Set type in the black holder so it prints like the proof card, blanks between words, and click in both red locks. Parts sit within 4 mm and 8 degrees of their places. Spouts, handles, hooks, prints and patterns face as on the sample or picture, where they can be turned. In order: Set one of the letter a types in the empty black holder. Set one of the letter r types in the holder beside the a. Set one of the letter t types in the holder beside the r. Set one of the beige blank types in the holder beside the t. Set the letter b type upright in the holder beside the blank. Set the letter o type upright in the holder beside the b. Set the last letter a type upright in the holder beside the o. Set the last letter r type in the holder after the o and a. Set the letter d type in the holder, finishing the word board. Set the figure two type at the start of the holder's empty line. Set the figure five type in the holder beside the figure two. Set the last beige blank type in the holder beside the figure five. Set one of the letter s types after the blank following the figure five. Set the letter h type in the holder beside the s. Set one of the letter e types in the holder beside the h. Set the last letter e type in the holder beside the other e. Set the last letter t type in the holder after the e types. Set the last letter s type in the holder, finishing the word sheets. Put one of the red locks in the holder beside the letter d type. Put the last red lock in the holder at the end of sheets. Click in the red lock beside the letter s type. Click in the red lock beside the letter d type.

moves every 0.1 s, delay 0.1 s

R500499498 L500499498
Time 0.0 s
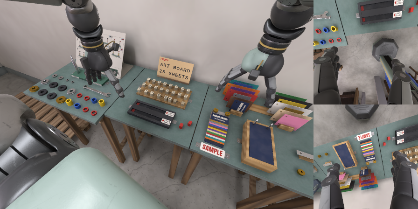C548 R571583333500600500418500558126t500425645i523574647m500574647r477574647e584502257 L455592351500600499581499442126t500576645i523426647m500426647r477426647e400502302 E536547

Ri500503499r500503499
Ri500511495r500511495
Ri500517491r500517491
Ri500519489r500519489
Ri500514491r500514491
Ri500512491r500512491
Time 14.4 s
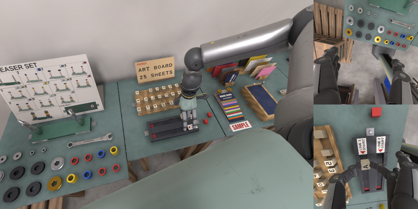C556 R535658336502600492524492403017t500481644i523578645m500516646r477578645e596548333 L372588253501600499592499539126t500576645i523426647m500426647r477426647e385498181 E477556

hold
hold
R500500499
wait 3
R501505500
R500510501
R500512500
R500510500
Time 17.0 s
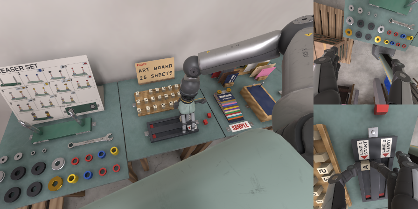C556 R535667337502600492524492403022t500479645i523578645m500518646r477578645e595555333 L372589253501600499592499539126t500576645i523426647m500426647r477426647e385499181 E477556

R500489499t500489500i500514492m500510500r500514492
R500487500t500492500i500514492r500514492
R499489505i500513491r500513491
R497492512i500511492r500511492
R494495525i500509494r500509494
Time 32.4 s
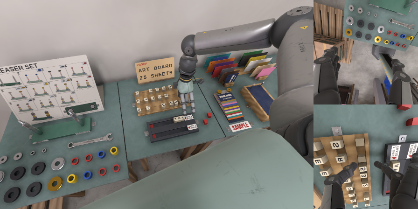C556 R536661363502600492524492403041t500469645i523603629m500529647r477602629e589552336 L372588253501600499592499539126t500576645i523426647m500426647r477426647e385499180 E477556

R501500502
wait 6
R500499499
hold
hold
hold
R501504499t500504500m500496500
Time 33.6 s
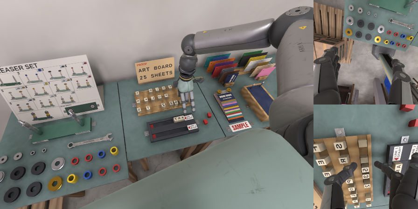C556 R536661364502600492524492403041t500469645i523603629m500529647r477602629e589552336 L372588253501600499592499539126t500576645i523426647m500426647r477426647e385499181 E477556

R501509499500499500500t500506500m500495500
R501512499m500495500
R501511500t500506500m500495500
R501509500t500506500m500495500
R500505499t500506500m500495500
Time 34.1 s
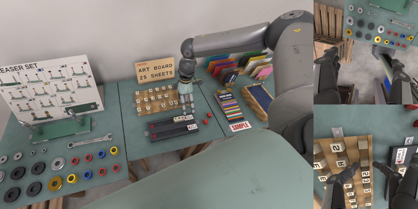C556 R536666364502600492525492403029t500476645i523603629m500523647r477602629e588555337 L372588253501600499592499539126t500576645i523426647m500426647r477426647e385499181 E477556

R501502499t500506500m500495500
Rt500506500m500495500
Rt500506500m500495500
Rt500502499m500498499
R501495499t500505498i500498502m500492497r500498502
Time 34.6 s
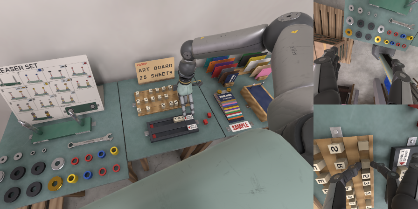C556 R536668364502600492525492403019t500482646i523603629m500518647r477602629e587555337 L372588253501600499592499539126t500576645i523426647m500426647r477426647e385499181 E477556

R501490499t500509496i500494505m500486494r500494505
R500485499t500511495m500483493
R499482498i500494505r500494505e501490499
R498483495t500511496i500494505r500494505e502490500
R496487489i500494505r500493505e501494499
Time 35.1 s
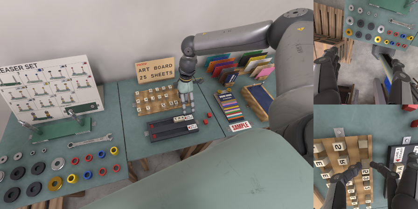C556 R536661364502600492525492403017t500483644i523597634m500517646r477596634e589551336 L372588253501600499592499539126t500576645i523426647m500426647r477426647e385499181 E477556

R490493479i500493505m500483494r500493505e501498500
R486498470r500493504e498500501
R483500464r500493504e496503502
R482500462500501500500i500497502r500493504e493501503
R483501461i500497502r500493504
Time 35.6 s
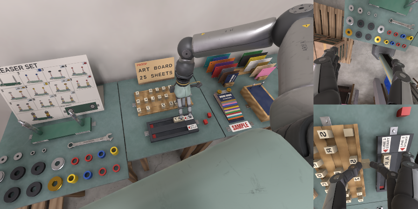C556 R529659350502600492524492403016t500482645i523589640m500517646r477586641e588551337 L372588253501600499592499539126t500576645i523426647m500426647r477426647e385499181 E477556

R483500464
R486501470
R490501478
R495500487
R498500494
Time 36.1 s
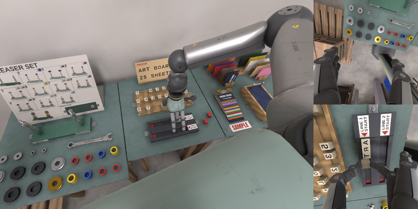C556 R521659334502600492524492403016t500482645i523586642m500517646r477581644e584553338 L372588253501600499592499539126t500576645i523426647m500426647r477426647e385499181 E477556

hold
hold
hold
R501499499
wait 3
R501503500500499500500
R501507501500498500500
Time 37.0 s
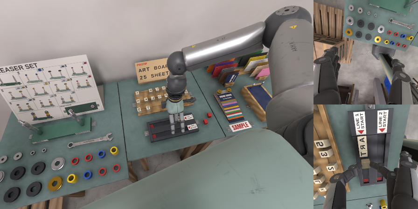C556 R521659333502600492524492403016t500482645i523586642m500517646r477580644e584553339 L372588253501600499592499539126t500576645i523426647m500426647r477426647e385499181 E477556

R501510501
R500510500
R500510499
R501508499
R502506499
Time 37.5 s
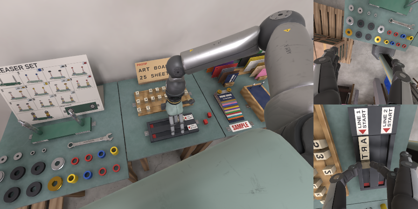C556 R521665334502600492525492404016t500482645i523586642m500517646r477580644e583556339 L372588253501600499592499539126t500576645i523426647m500426647r477426647e385499181 E477556

R503504499
hold
hold
hold
Rt500505498m500492497
R502500499t500501500m500499500
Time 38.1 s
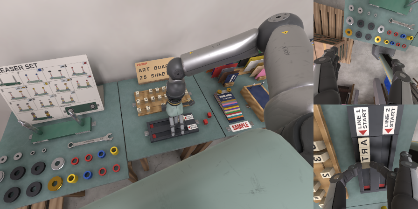C556 R521666334502600492525492404017t500482645i523586642m500517646r477580644e583557339 L372588253501600499592499539126t500576645i523426647m500426647r477426647e385499181 E477556

Rt500499500m500501500
hold
Rt500499500m500501500
R501499500t500499500
R501497500t500494500i500501499m500505500r500501499
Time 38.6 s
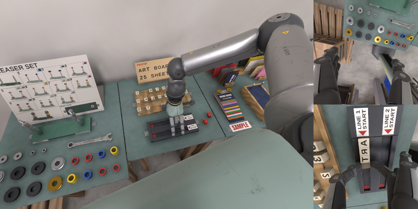C556 R522666334502600492526492404021t500480645i523586642m500519647r477580644e583557339 L372588253501600499592499539126t500576645i523426647m500426647r477426647e385499181 E477556

R501493499t500490500i500508494m500508500r500511493
R500489499t500489500i500512491m500509500r500516490
R500487500t500492500i500513490r500514492
R498489504t500496500i500510492r500512492
R494491510r500508493
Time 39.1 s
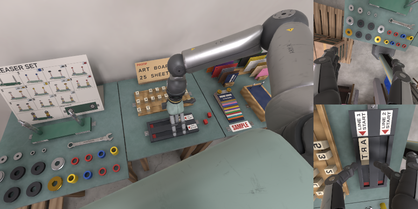C556 R521661335502600492526492404040t500470645i523598632m500528647r477596634e584554339 L372588253501600499592499539126t500576645i523426647m500426647r477426647e385499181 E477556

R488495520i500504497r500506495
R483498530e478496507
R479500536e472496508
R478499538
R477499539
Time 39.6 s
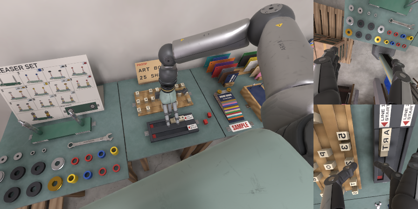C556 R511660351502600492526491404041t500470645i523603629m500529647r477603629e572552342 L372588253501600499592499539126t500576645i523426647m500426647r477426647e385498181 E477556

R477499539501501500500
R478500539
R478500539
R478499538
R480499535501501501500
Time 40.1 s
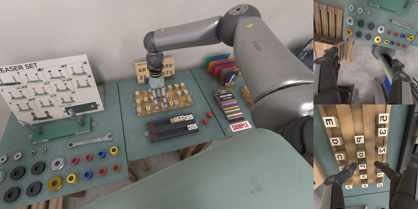C556 R499660372503600492525491404041t500470645i523603629m500529647r477602629e553554343 L372588253501600499592499539126t500576645i523426647m500426647r477426647e385498180 E477556

R484499528
R489500521
R494500513
R498499506500500500500
R500499501
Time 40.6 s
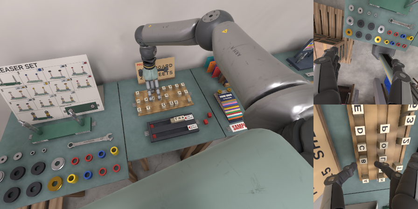C556 R493660382502600492524492403041t500470645i523603629m500529647r477602629e541557342 L372588253501600499592499539126t500576645i523426647m500426647r477426647e385499180 E477556

hold
hold
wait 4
R502499500
hold
hold
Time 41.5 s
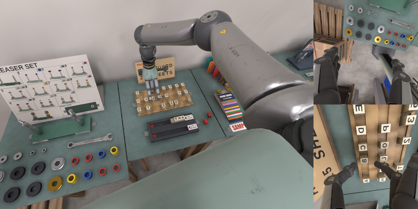C556 R493660383502600492524492403041t500470645i523603629m500529647r477602629e541557342 L372588253501600499592499539126t500576645i523426647m500426647r477426647e385499180 E477556

hold
R502504499t500504500m500496500
R501510499t500505500m500494500
R501512500t500505500
R501511500t500505500m500494500
R502509499t500505500m500494500
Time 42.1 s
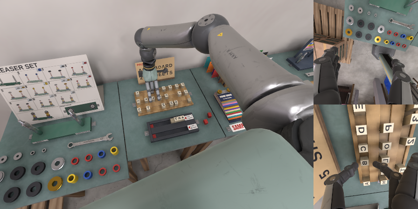C556 R492664383502600492524492403032t500474645i523603629m500523647r477602629e539560342 L372588253501600499592499539126t500576645i523426647m500426647r477426647e385499180 E477556

R501506499t500505500m500494500
Rt500505500m500494500
R501500499t500505500m500494500
Rt500505500m500494500
R502499499t500502499m500496498
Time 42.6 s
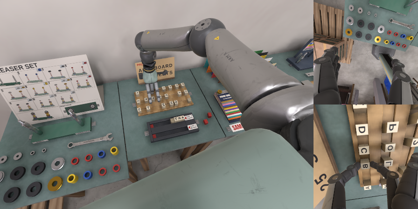C556 R492667383502600492524492403019t500479645i523603629m500516647r477602629e538561341 L372588253501600499592499539126t500576645i523426647m500426647r477426647e385499180 E477556

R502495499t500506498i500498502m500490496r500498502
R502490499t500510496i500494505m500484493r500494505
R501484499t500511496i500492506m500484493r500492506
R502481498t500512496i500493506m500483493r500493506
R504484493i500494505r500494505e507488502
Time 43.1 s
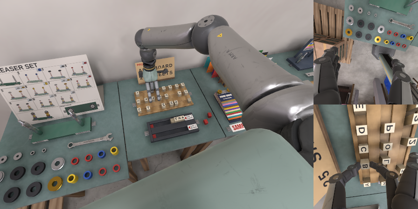C556 R492663383502600492524492403017t500480645i523598634m500515647r477597634e540559342 L372588253501600499592499539126t500576645i523426647m500426647r477426647e385498180 E477556

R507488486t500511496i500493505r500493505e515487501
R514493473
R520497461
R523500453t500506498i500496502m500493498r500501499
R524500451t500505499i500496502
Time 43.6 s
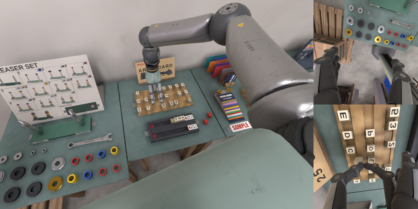C556 R499658369502600493524492403000t500488642i523588640m500502642r477585643e559553343 L372588253501600499592499539126t500576645i523426647m500426647r477426647e385499180 E477556

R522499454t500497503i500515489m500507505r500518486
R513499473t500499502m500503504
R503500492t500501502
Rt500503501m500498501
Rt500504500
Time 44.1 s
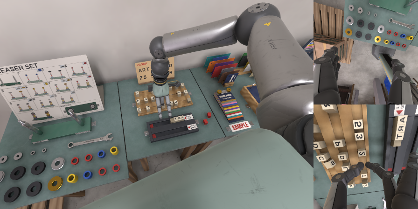C556 R506658355502600492524492403001t500487645i523601630m500506646r477597634e567553343 L372588253501600499592499539126t500576645i523426647m500426647r477426647e385499181 E477556

Rt500505500
Rt500505500
R501499500t500498500m500505500r500504496
R500500504500499500500t500494500m500508500
R497501513500496500500t500490500m500511500
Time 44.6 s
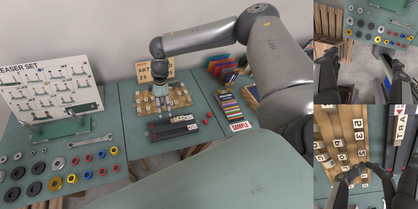C556 R506658355502600492524492403000t500490645i523602629m500507647r477598633e567553343 L372588253501600499592499539126t500576645i523426647m500426647r477426647e385499181 E477556

R492502526500491500500t500488500m500512500
R489502536500488500500t500487500m500513500
R487502542500487500500t500487500m500513500
R488502541501487500500t500489500m500511500r500504496
R491502534501489500500
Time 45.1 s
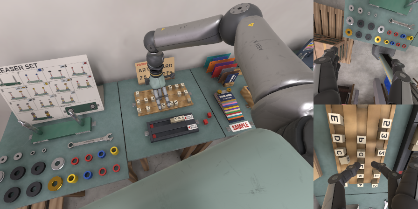C556 R500660372504600492542491410032t500474645i523602629m500525647r477597634e552554343 L372588253501600499592499539126t500576645i523426647m500426647r477426647e385499180 E477556

R494501524501492501500
R497500513501496501500
R500499505501498500500r500504497
hold
R501499500500500500500
